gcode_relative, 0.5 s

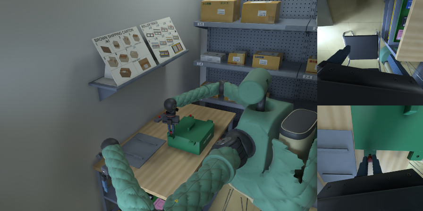R 653 -4 148, 0 0 -100, -89 -45 0, 14. L 474 606 223, 0 0 -100, 0 -100 0, 110. Base. Camera -370 1120 1103, 64 -63 -44, -72 -69 -5

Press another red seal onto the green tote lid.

T1 G91 G1 X0.3 Y-0.7 Z-17.1 A0.0 B0.0 C0.0 S6.9
